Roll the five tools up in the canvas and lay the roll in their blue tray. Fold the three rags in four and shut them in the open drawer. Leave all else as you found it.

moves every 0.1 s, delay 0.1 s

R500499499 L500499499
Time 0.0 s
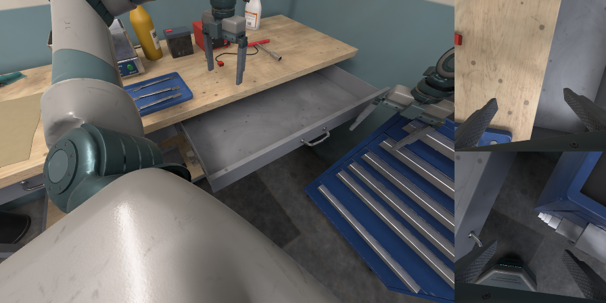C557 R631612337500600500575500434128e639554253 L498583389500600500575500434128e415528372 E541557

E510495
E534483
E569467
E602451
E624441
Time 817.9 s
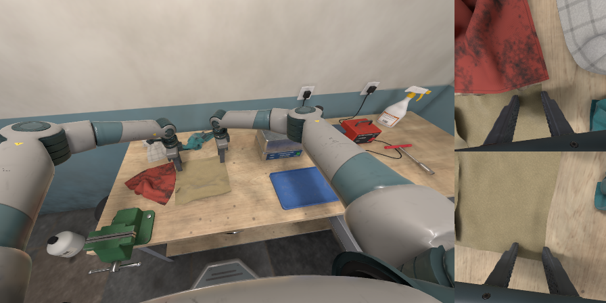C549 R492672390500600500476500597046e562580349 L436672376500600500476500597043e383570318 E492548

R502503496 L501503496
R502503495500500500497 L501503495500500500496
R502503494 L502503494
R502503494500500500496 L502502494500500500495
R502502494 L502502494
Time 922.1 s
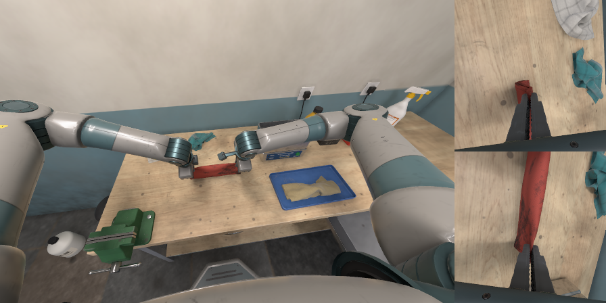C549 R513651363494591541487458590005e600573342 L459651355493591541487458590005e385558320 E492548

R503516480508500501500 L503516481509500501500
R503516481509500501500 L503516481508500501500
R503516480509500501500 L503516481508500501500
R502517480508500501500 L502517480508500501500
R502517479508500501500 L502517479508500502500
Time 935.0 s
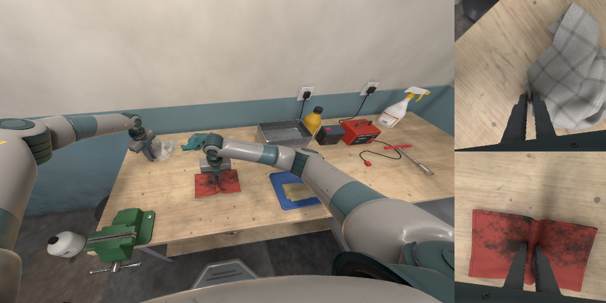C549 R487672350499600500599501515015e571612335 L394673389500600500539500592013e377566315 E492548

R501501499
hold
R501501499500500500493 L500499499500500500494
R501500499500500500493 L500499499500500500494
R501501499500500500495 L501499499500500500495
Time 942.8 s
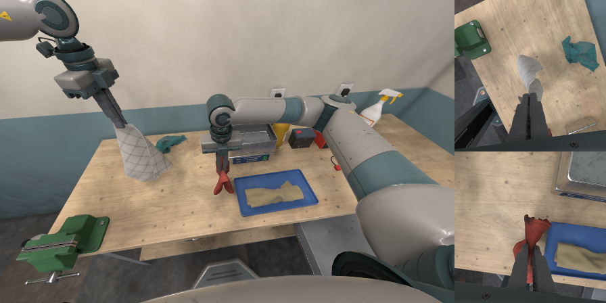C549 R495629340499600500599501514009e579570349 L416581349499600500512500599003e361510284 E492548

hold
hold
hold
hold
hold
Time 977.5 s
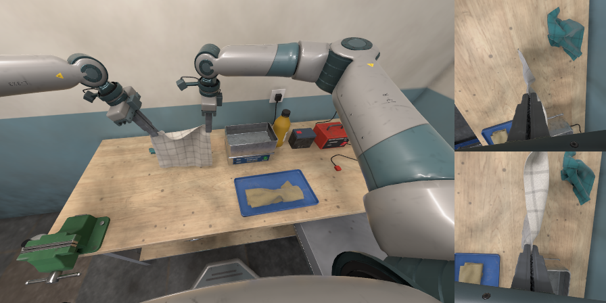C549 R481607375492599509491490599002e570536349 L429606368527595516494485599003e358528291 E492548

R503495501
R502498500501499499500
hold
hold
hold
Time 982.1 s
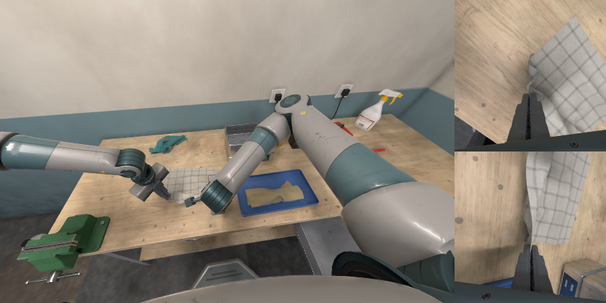C549 R488659330493587549488450586002e552572350 L435661325508599507550490586003e358554297 E492548

R503517483504500500500 L503517483497505504500e506524505
R503516485504500500500 L503515485497505504500
R503515487504500500500 L503514487498505504500
R502513489504500501500 L503512488498505503500
R503511490 L502510490498504503500
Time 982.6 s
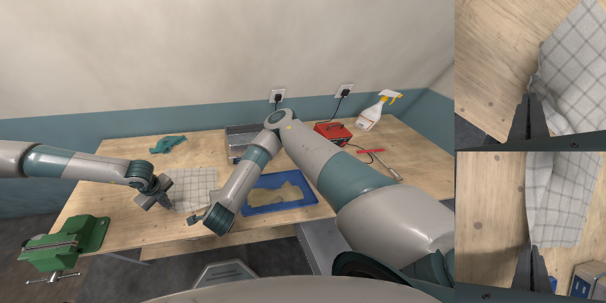C549 R489667323492584554488445583002e546583347 L436669318503600502557496582003e361562300 E492548

R502508492502500501500 L502507492498503502500
L501504495
R501502497501500500500
L501500498
hold
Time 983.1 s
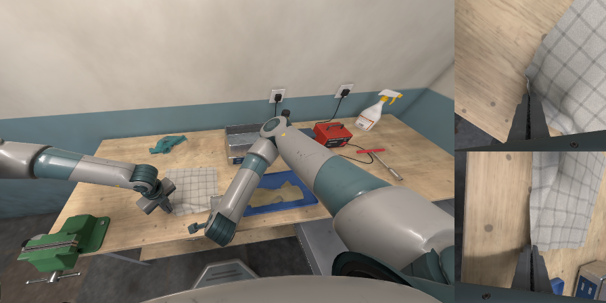C549 R490670320492582556489443582002e544588346 L436672316501600500560500580003e363564302 E492548

hold
R501499500500500500510 L502500499500500500510
R501499500500500500505 L501501499500500500504
L501502499
R501499499500500500505 L501502499500500500506
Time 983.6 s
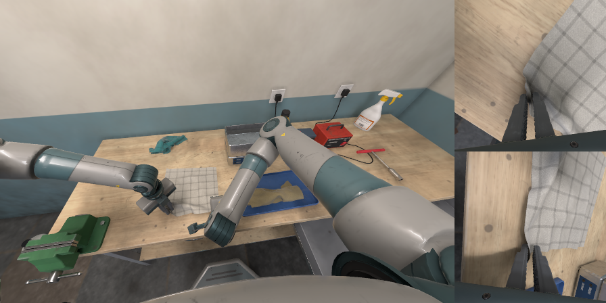C549 R490671320492582556489443581011e544588346 L436672315501600500560500580011e363564302 E492548

L501502498
L500500498500500501508
R501499500 L499499497
R501499501501500501505 L498499496500500500506
R501499502 L498499495
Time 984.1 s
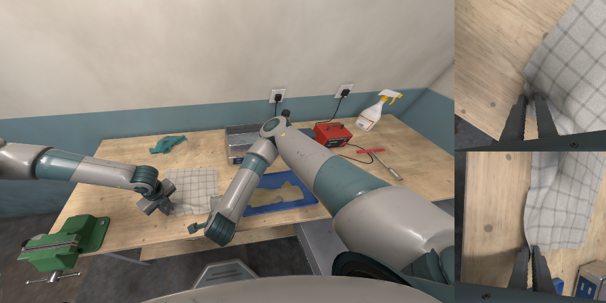C549 R490670321492582556489443581008e544588346 L436673315500600500560500580017e363565302 E492548

R501498502500500500503 L497499494500500500507
R501498502 L497499493
R501498502500500500503 L497499493500500500506
R501498502 L498499494
R501497501500500500503 L498499495500500500507
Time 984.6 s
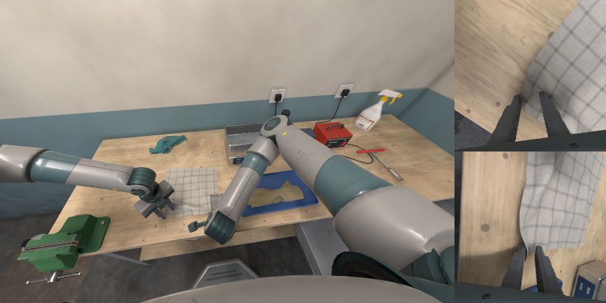C549 R490670322492582557489443581019e544587346 L434673313500600500560500580036e361565300 E492548

R500497501 L498499495
R500496500
R501494497e498494502 L499496497
R502489493500500500503e496493502 L500491498
R503484489 L500485498
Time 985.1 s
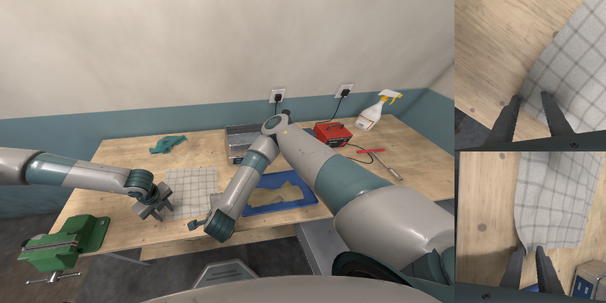C549 R489669322492582556489443581022e544586346 L433673311501600500560500580043e360565299 E492548

R503479487 L501480499500500500503
R503479487 L501480499
R503481488 L501482499
R502488492 L501489498
L501494499
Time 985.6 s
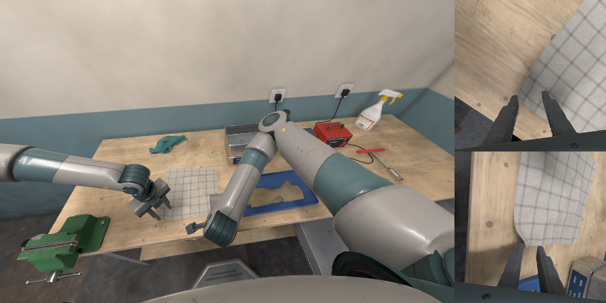C549 R490661318492582556489443581025e542584347 L433666311501600500560500580046e358560297 E492548

R501498498
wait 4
R501499499
hold
hold
R500499505497500500504 L500498504500496500500e502497502
R499500511493500500507 L499498510500491501500e503496504
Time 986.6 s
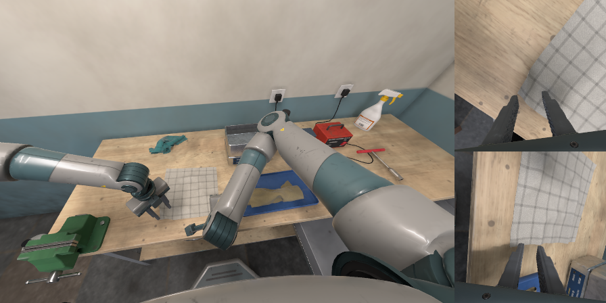C549 R490660317492582556489443581025e541583347 L433665311501600500560500580046e358560297 E492548

R498501519489500499500 L498497517500486501500
R498502523486500498504 L498497521500482500500
R497502526484500498500 L498497524500479500500
R496501528483500498503e537471507 L497497525501477500500
R496500529482500498500 L496496526500476501500
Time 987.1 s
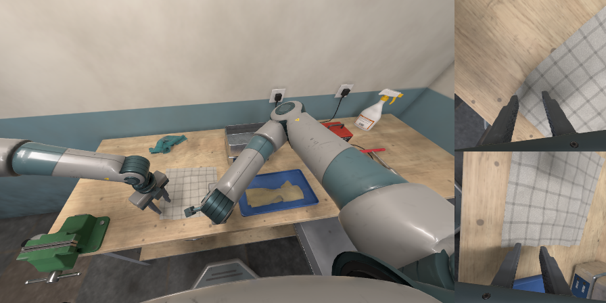C549 R489661324494590544488456589036e552575350 L432664318500600500543500590046e359558298 E492548

R496500530481500498503 L496496528501476500500
R496501530481500498500 L496496528500476500500
R496501530482500498503 L496497527500477500500
R496501527483500498500 L496497524500478501500e506499507
R496500524485500499503 L497497521500481501503e506499507
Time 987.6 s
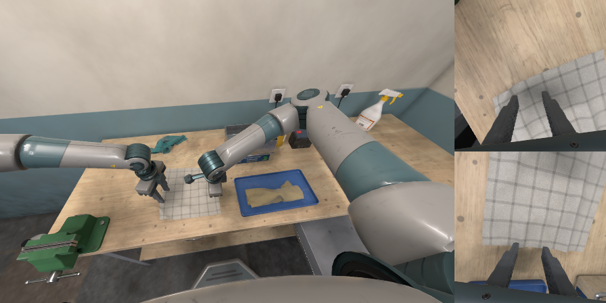C549 R487661336498598521487479597045e563566351 L430663328500600500513500599046e360559299 E492548

R497500520488500499500 L498496518501484500500e506499506
R498500516491500500500 L498497514501487500500
R499499509494500500500 L499498509
hold
R501499500 L501499500
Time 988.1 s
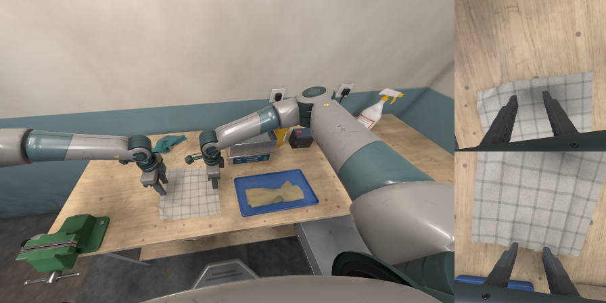C549 R486662345500600501486499599048e566565351 L428662337500600500487500599049e361558300 E492548

hold
hold
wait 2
R501503499 L500503500
R500508499 L499508500
R499513499500501500500 L497513501
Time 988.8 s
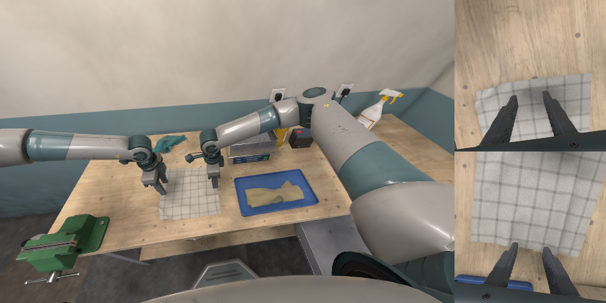C549 R486662346500600500486500599048e566566351 L428662338500600500487500599049e361558300 E492548

R499516499e493509499 L496516502500501500500
R499518499 L496517503
R499518499501501500500 L497517502500502500500
R499515499 L497515501
R499511499501501500500 L498511501
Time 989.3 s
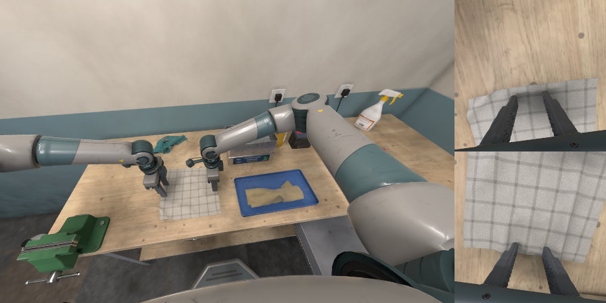C549 R485670346500600500488500599048e564570351 L427670339500600499488501599049e362562300 E492548

R500507498500501500500
L500503500
hold
hold
hold
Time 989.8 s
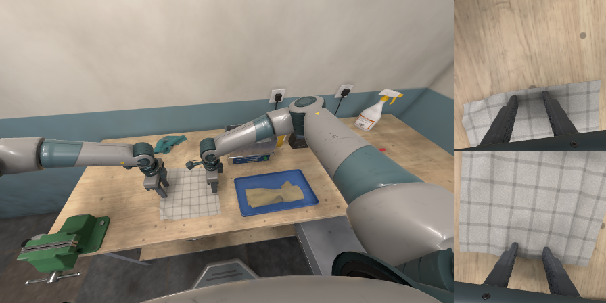C549 R484672345500600500489500599048e563572350 L426672339500600500489500599049e362564301 E492548

hold
R501500500 L501499499
R501501500 L501501499
R501502499 L501502499
R501503499500500500495 L501503499500500500494
R501503499 L501502499
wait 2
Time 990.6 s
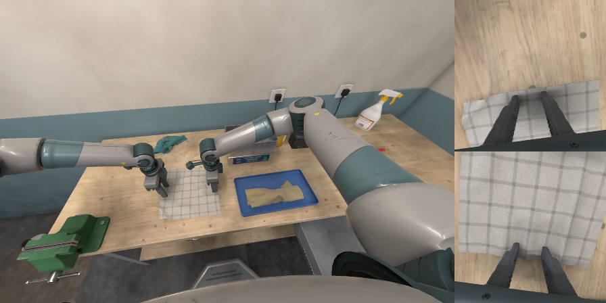C549 R484673346500600500489500599043e562573351 L426673339500600500489500599043e362565301 E492548

R501502499500500500493 L501502499500500500493
hold
R501502499500500500496 L501502498500500500496
hold
R501502499500500500494 L501501498500500500494
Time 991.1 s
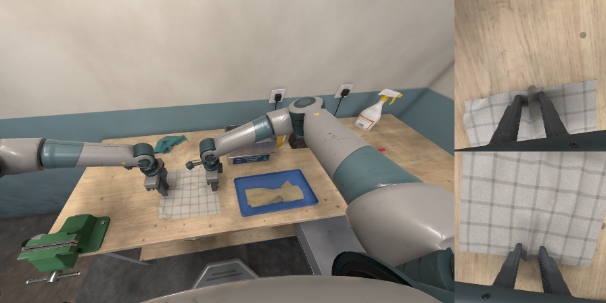C549 R484673346500600500489500599033e562573351 L426673340500600500489500599032e362565301 E492548

hold
R501502499500500500495 L501501499500500500496
hold
R501501499500500500495 L500502499500500500494
hold
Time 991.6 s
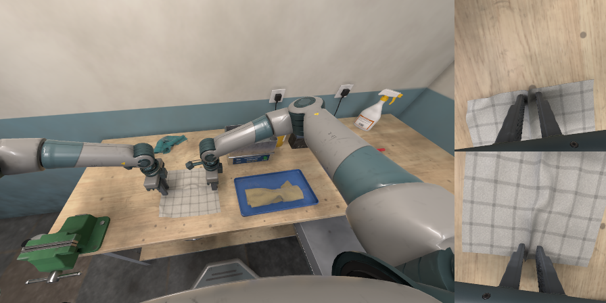C549 R484673346500600500489500599022e562573351 L426673339500600500489500599023e362565301 E492548

R501502499500500500496 L500501499500500500496
hold
R502502500500500500495 L501502499500500500495
hold
R502502500500500500495 L501501499500500500495
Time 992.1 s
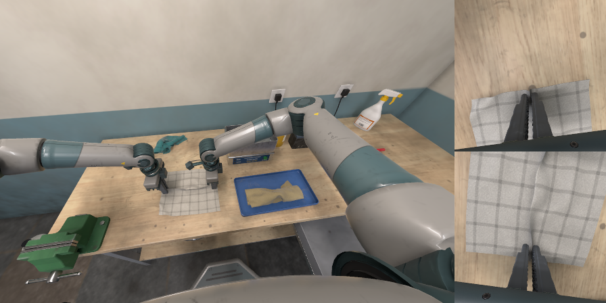C549 R484673346500600500489500599008e562573351 L426673339500600500489500599007e362565301 E492548

hold
L500502499
hold
hold
L501501499
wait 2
R501496502 L500495501
R501489505 L500489503499499500500
R500481509500499501500 L500481505
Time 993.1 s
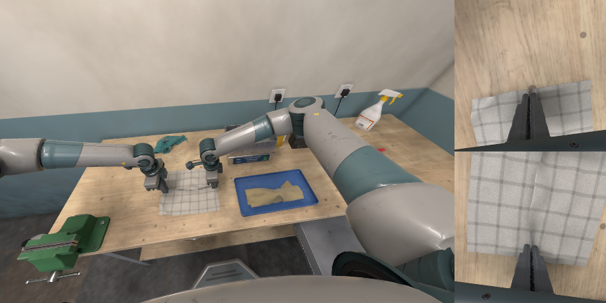C549 R484673346500600500488500599003e562573351 L426673339500600500489500599002e362565301 E492548

R499475510 L500475506
R499472510500498501500 L500472507500499501500
R499471511 L500471508500498501500
R499472513 L500472510
R499475514 L499474511
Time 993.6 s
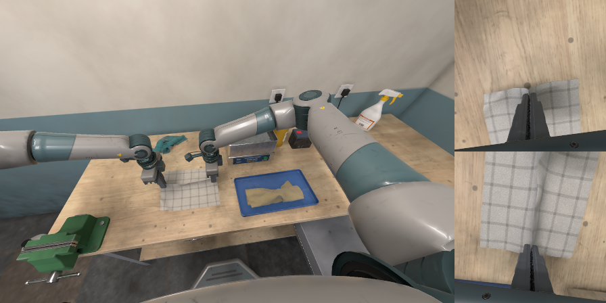C549 R484664350499600500487500599003e564567351 L425664342500600500487500599002e361560300 E492548

R499476515 L499475513
R499478515501500500500 L499477514501500500500
R499478516503500500500 L499477516503500500500e502486502
R499478517504500500500e497483501 L498478517504500501500
R499479518505500500500 L498479518505500501500
